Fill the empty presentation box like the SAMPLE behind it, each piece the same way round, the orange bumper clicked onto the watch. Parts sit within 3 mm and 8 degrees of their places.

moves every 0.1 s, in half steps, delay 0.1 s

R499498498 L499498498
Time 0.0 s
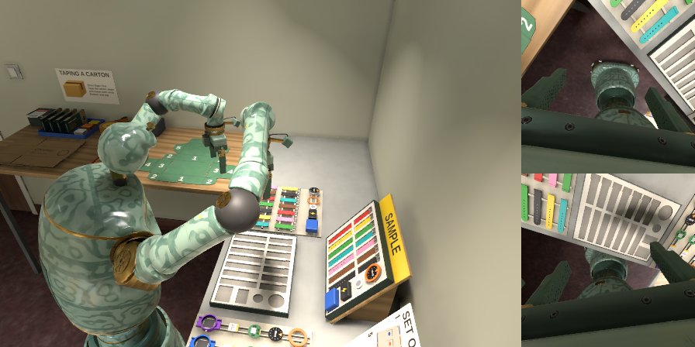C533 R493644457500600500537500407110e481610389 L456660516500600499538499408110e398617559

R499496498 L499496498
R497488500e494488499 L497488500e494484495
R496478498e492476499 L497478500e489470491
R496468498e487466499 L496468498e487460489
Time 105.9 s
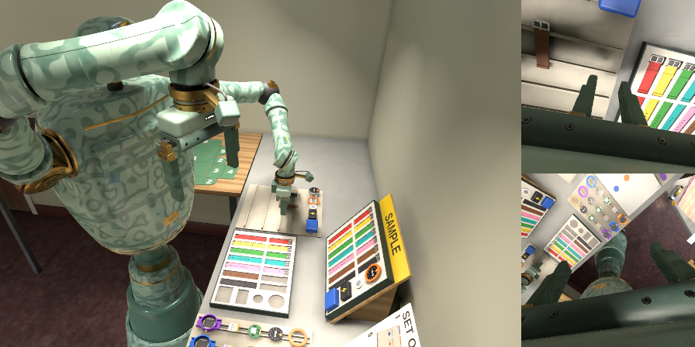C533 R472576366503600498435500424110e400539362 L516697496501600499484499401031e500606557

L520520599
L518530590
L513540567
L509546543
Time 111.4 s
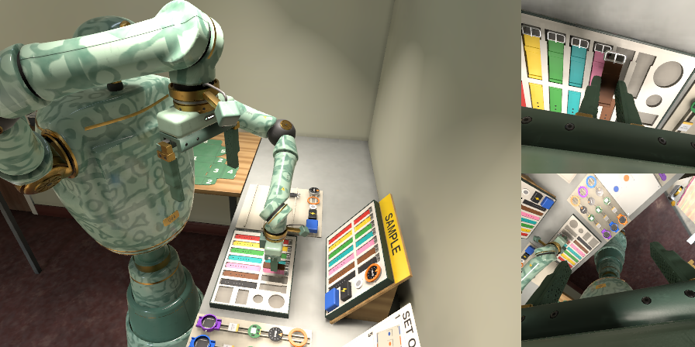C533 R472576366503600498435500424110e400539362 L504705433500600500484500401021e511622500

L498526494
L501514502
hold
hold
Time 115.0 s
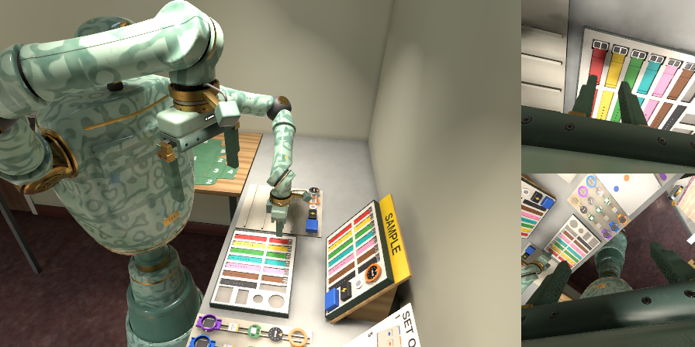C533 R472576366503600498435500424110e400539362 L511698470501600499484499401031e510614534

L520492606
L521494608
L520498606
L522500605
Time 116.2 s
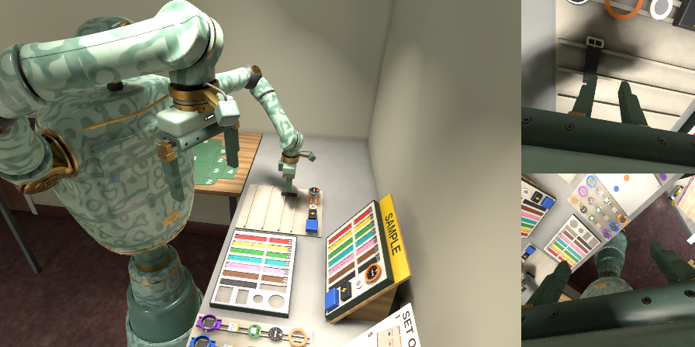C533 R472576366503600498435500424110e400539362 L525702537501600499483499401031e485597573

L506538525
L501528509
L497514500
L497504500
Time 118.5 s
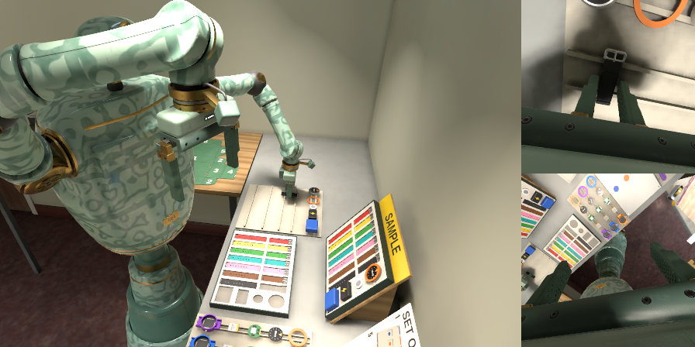C533 R472576366503600498435500424110e400539362 L526714542501600500484500401027e489602569

hold
L500502500
L500502500500500500491
hold
hold
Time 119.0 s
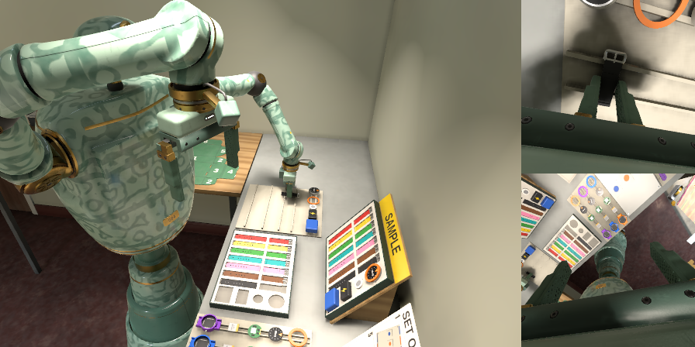C533 R472576366503600498435500424110e400539362 L526715542501600500483500401022e489603569

hold
L500500500500500500496
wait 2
L500486500500500500490
L498472497
L496460484
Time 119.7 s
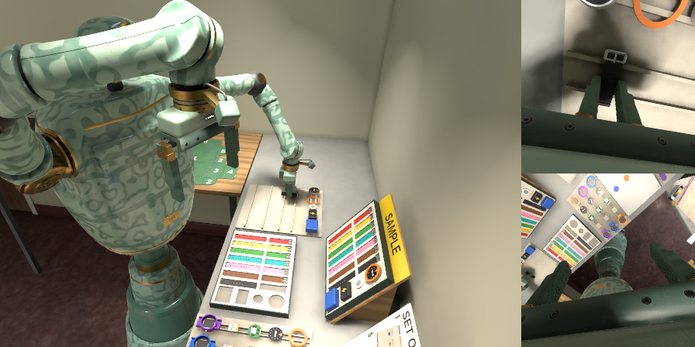C533 R472576366503600498435500424110e400539362 L526714542501600500484500401021e489602569

L493450466
L486450436
L483458414
L480468401
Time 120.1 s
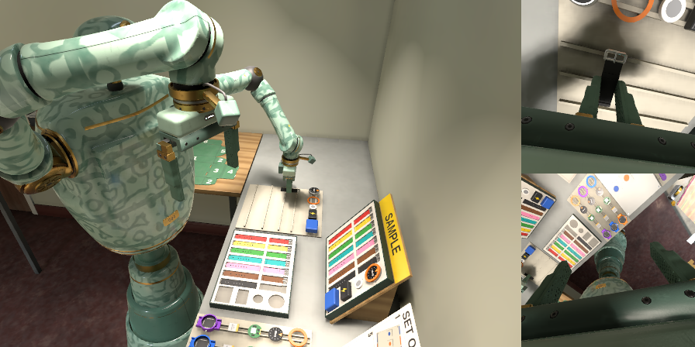C533 R472576366503600498435500424110e400539362 L524704535501600500484500401021e486598572

L480476396
L480482394e541518461
L480486396e545518453
L478488395e547518446
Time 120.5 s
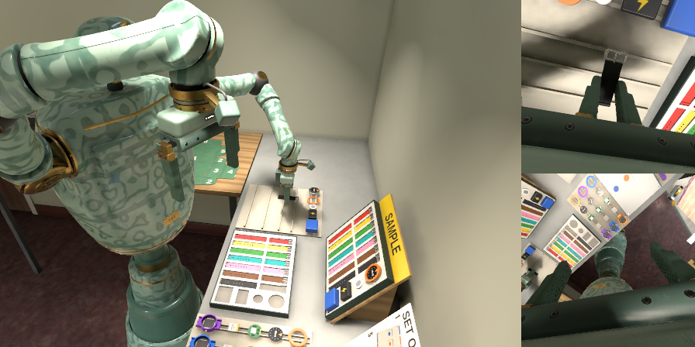C533 R472576366503600498435500424110e400538362 L520699513501600500484500401021e492602566

L476492394e547524439
L478494395
L477498396
L478500395
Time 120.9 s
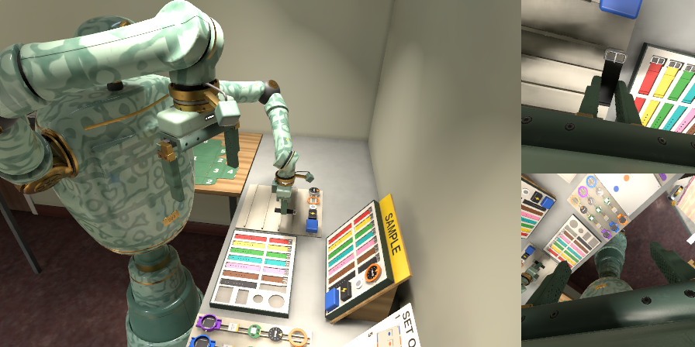C533 R472576366503600498435500424110e400538362 L515697490501600500484500401021e503607553

L478502395
L478504395
L478506395498500501500
L478506395
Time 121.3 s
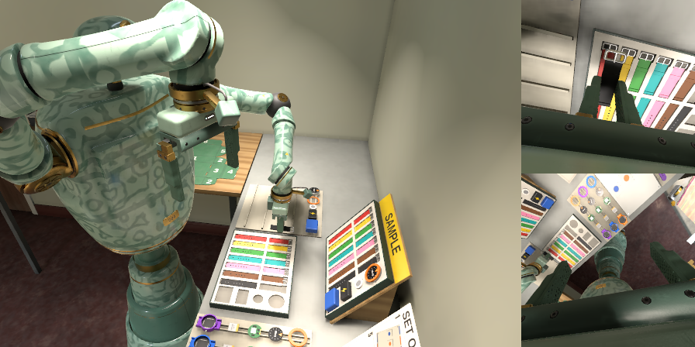C533 R472576366503600498435500424110e400538362 L511698468500600500484500401021e511613534

L480508396
L480510396
L478514398
L478520398
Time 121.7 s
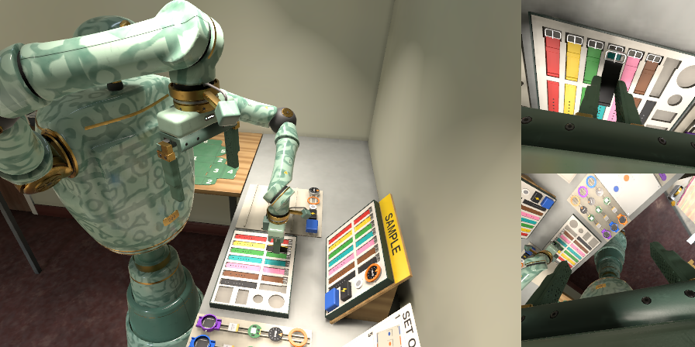C533 R472576366503600498435500424110e400538362 L506700445500600500484500401021e513618512

L480526404
L485532424
L490538448
L496536474
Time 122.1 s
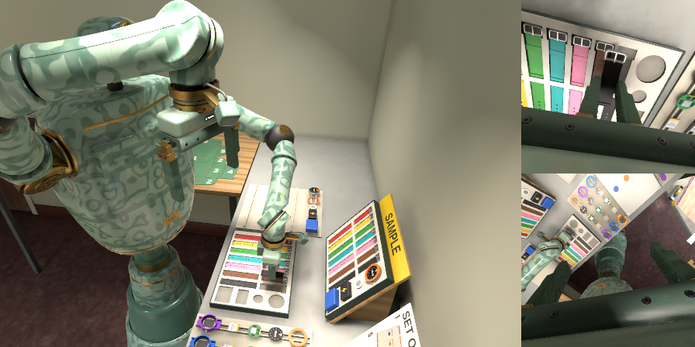C533 R472576366503600498435500424110e400538362 L502705425499600500484500401021e509623492

L498528494
L501514502
hold
L498500501
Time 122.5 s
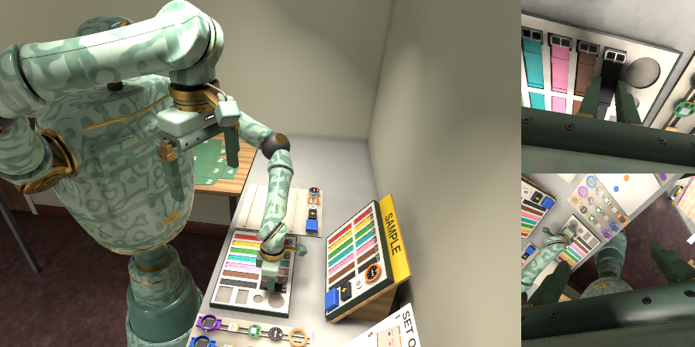C533 R472576366503600498435500424110e400538362 L501711421500600499484499401021e506627488

hold
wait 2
L500506500
L498512501500502500500
L498512501
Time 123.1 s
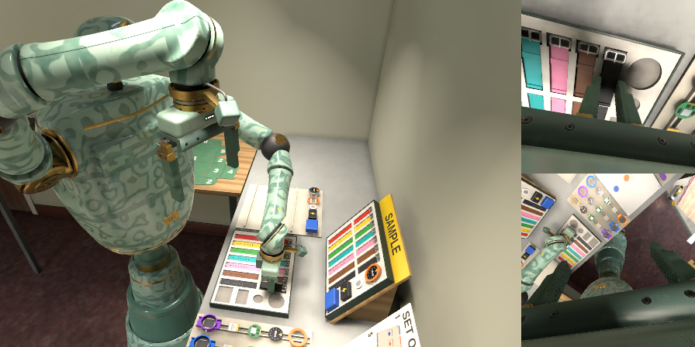C533 R472576366503600498435500424110e400538362 L501712421500600499484499401021e506627488

L500508500
hold
hold
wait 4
L498498501500500500510
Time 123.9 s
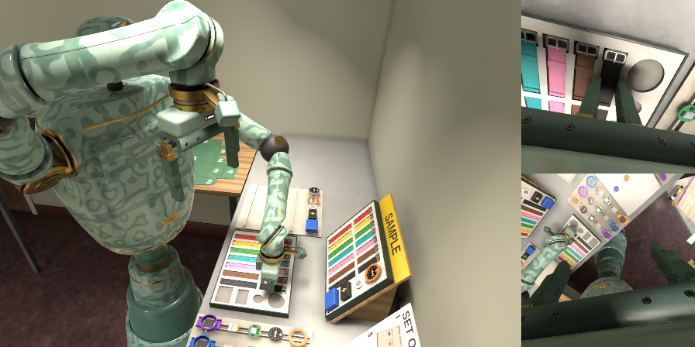C533 R472576366503600498435500424110e400538362 L501714421500600499483499401021e505629488

hold
hold
hold
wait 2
L500488500
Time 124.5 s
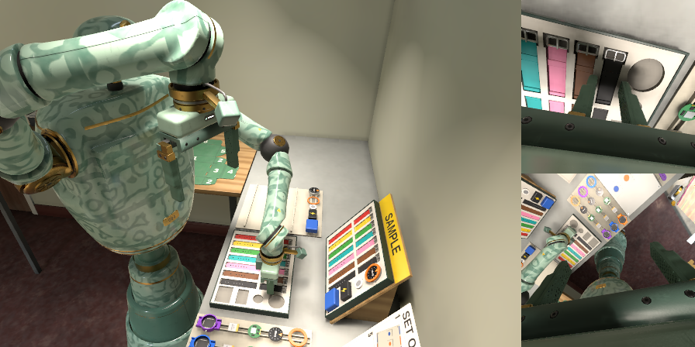C533 R472576366503600498435500424110e400538362 L501713421500600500483499401031e505628488

L502474503
L507460513500506500500e519470516
L513454528500514500500
L521458549500522500500
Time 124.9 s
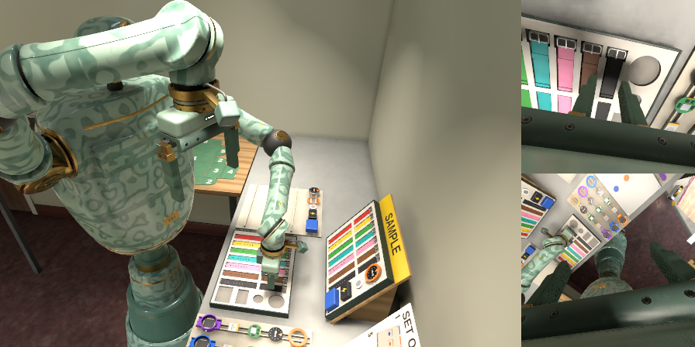C533 R472576366503600498435500424110e400538362 L502707423500600499480499402031e507625490

L530466565500530500507
L533472573501536502500
L535478576503536500500
L535484576502536499500
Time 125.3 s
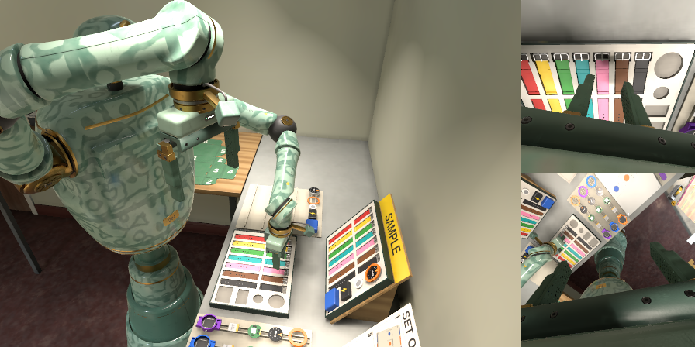C533 R472576366503600498435500424110e400538362 L509700437500600499458499409038e512619503

L535488576500536500500
L536490578501536502500
L537490579501536502500
L536492578500536500500
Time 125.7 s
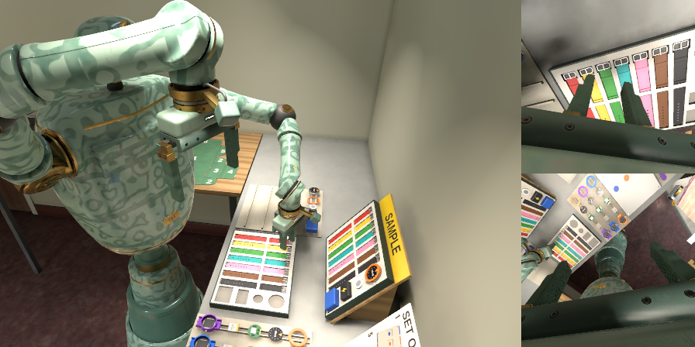C533 R472576366503600498435500424110e400538362 L517698454500600500435500424038e513616519

L536494578502536499500
L536496578502536499500
L536496578501536502500
L537498579501536502500
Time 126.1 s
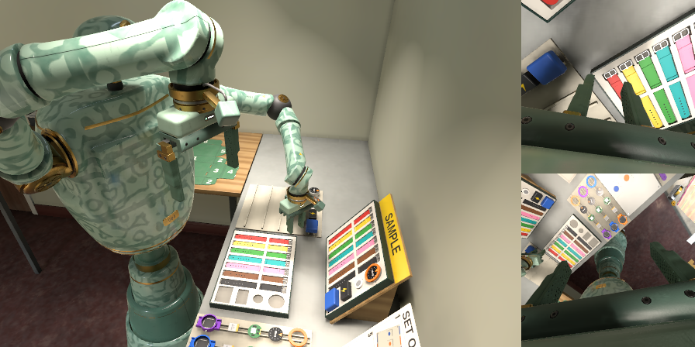C533 R472576366503600498435500424110e400538362 L524697468500600500419500441038e511613534

L536500578502536499500
L536502578502536499500
L536502578500536500500
L537504579500536500500
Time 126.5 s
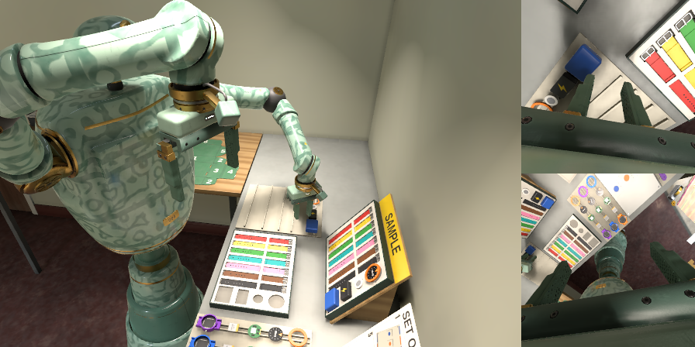C533 R472576366503600498435500424110e400538362 L533697487500600500405500468038e506610545

L538506576500536500500
L538510576500536500500
L535512576499536498500
L535516576500536497500
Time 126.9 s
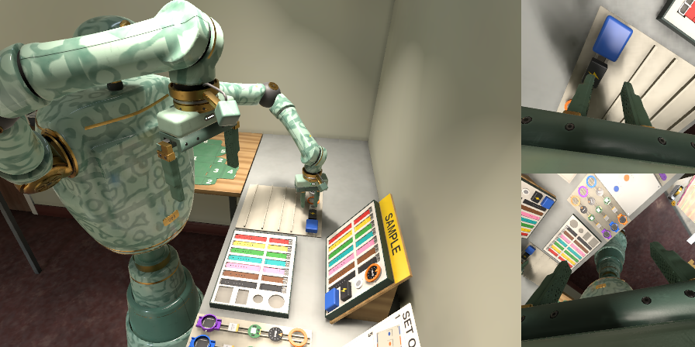C533 R472576366503600498435500424110e400538362 L541698504500600500400500494038e502608553

L533522570502534499500
L527530555500526500500
L517536537500516500500
L507534520e506508488
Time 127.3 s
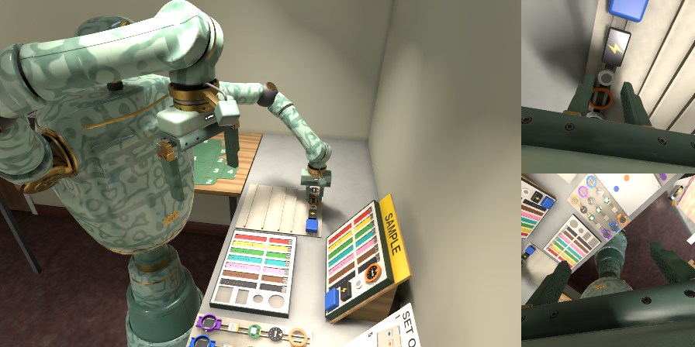C533 R472576366503600498435500424110e400538362 L547704517500600499401501515038e500609556

L503526508
L502514499
hold
hold
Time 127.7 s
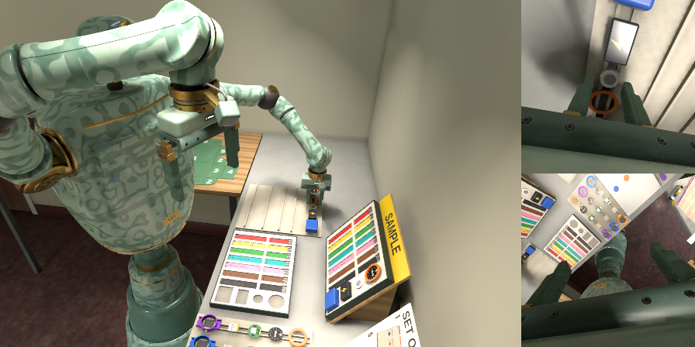C533 R472576366503600498435500424110e400538361 L548709519501600500401501517038e501610554

hold
L497510502
L496522501500502500500
L496522501
L497516500
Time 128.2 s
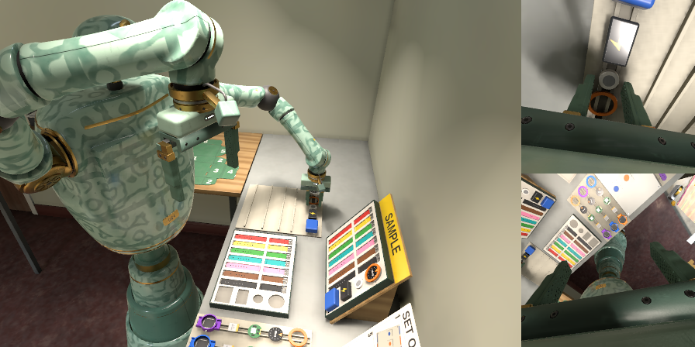C533 R472576366503600498435500424110e400538361 L548711519501600500402501517038e501612553

L500508500
L500504500
hold
hold
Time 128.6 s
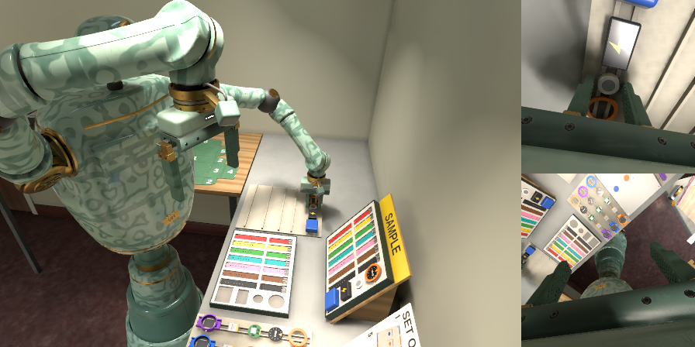C533 R472576366503600498435500424110e400538361 L547714519501600500402501518038e501613552

L498498501500500500486
hold
hold
hold
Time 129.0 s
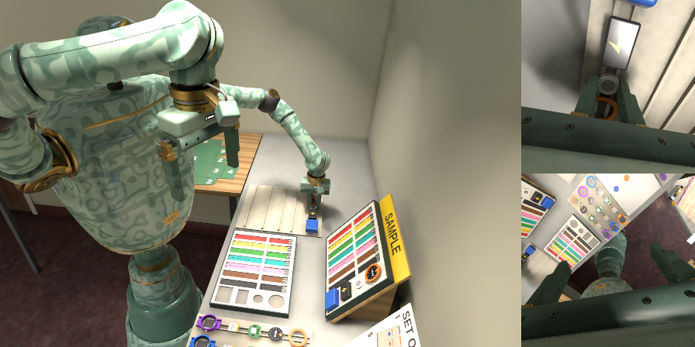C533 R472576366503600498435500424110e400538361 L547714519501600500402501518027e501613552

L500500500500500500496
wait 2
L499486498500500500490
L498472497
L495456489
L486448473
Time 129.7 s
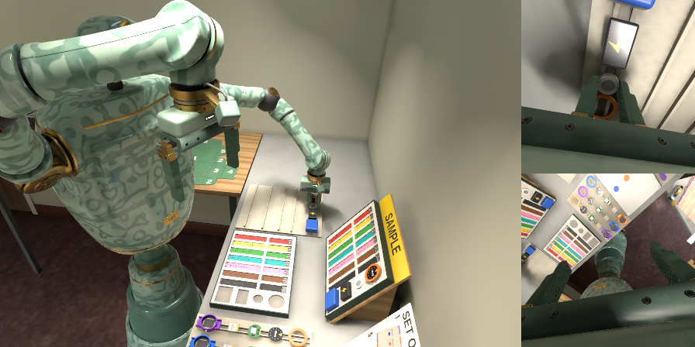C533 R472576366503600498435500424110e400538361 L547711519501600500402501518026e501612553

L471450449
L461456425
L453466411
L451478407
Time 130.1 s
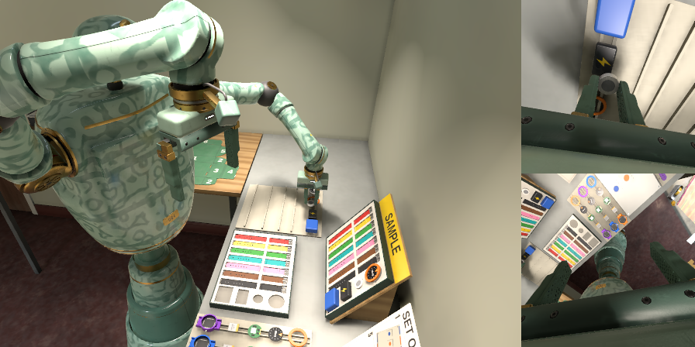C533 R472576366503600498435500424110e400538362 L542701508501600500402501518026e501608555

L449486406
L451490407e526506457
L451492407
L449492406
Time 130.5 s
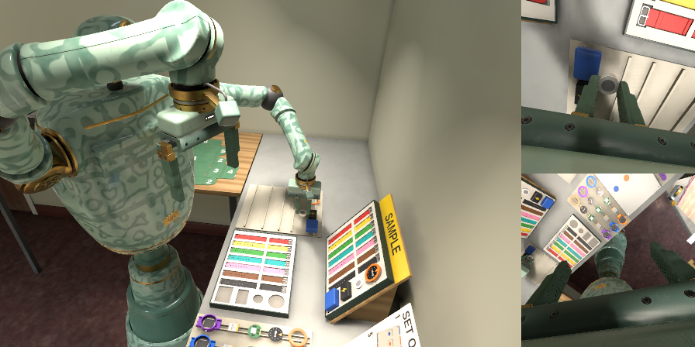C533 R472576366503600498435500424110e400538362 L531697488501600500402501517026e505609548

L449496406
L451498407
L449498406
L449500406497498500500
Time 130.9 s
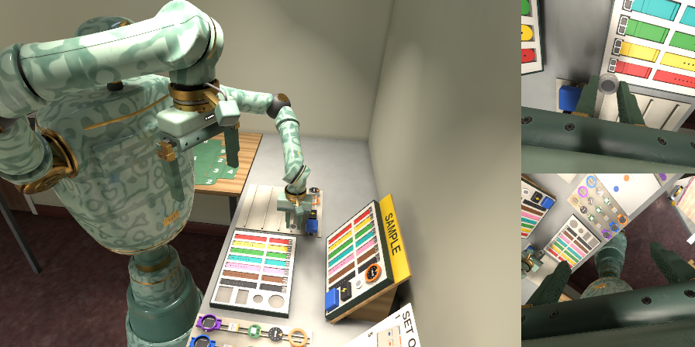C533 R472576366503600498435500424110e400538362 L522696471500600500402500518026e510613534

L449502406
L451504407
L451504405
L451506405
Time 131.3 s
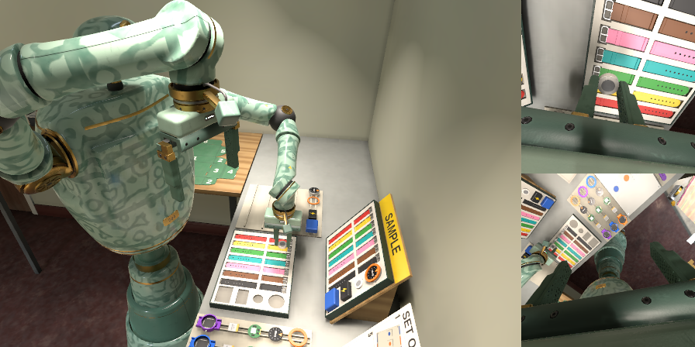C533 R472576366503600498435500424110e400538362 L510697448500600499401500517026e513617516

L451508407
L451512407
L452518409
L454524415
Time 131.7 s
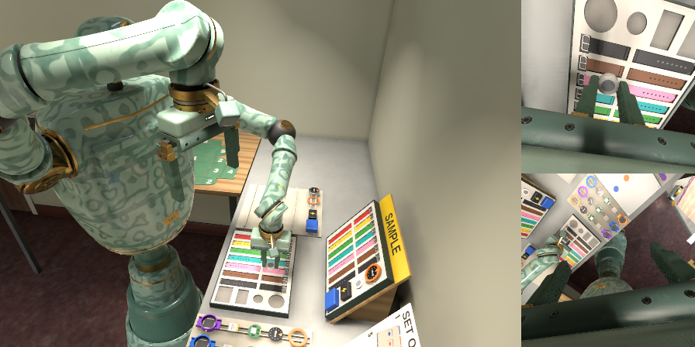C533 R472576366503600498435500424110e400538362 L501699430500600499401500516026e510621496

L464532432
L477538455
L488536479
L496528495
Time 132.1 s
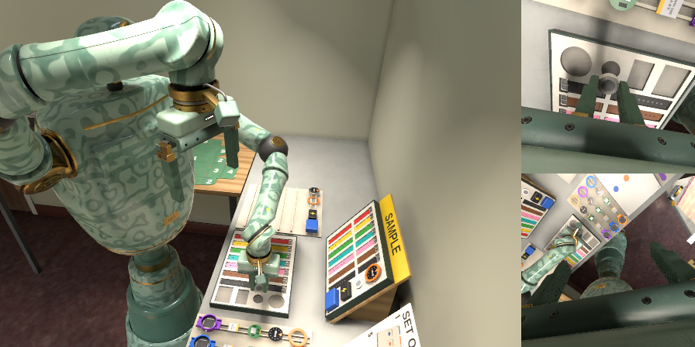C533 R472576366503600498435500424110e400538362 L492706412500600500401500516026e503627481

L501514502
hold
hold
L498504501
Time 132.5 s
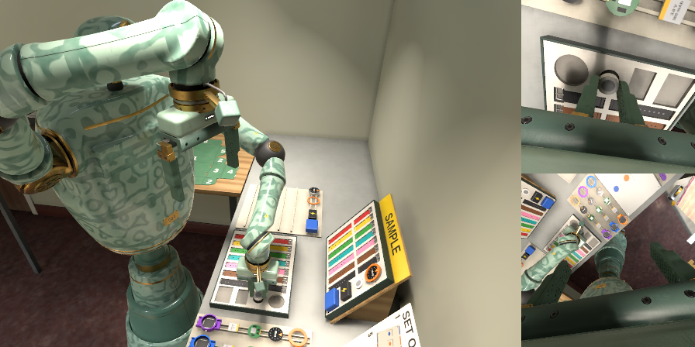C533 R472576366503600498435500424110e400538362 L491710412500600499401500516026e502629480

L498510501
L497512500
L498510501
L498510501
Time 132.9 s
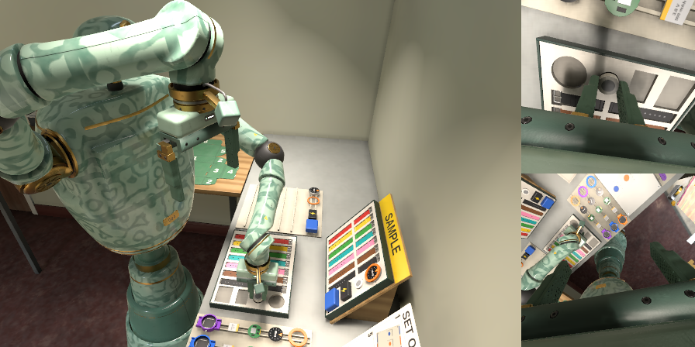C533 R472576366503600498435500424110e400538362 L491712412500600499401500516026e501630479

L500508500
L500504500
hold
hold
hold
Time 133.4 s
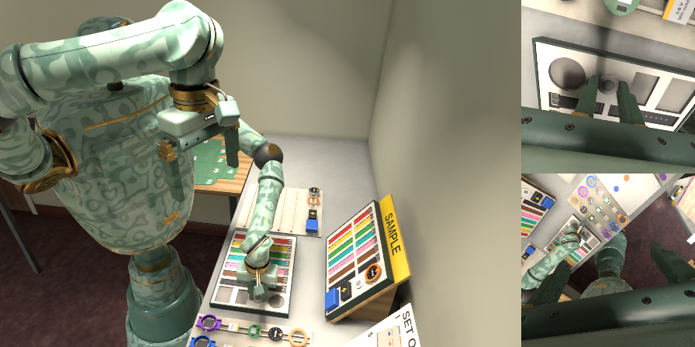C533 R472576366503600498435500424110e400538362 L491713412500600499401500516026e500631479

L500500500
L500502500500500500510
L500502500500500500506
hold
hold
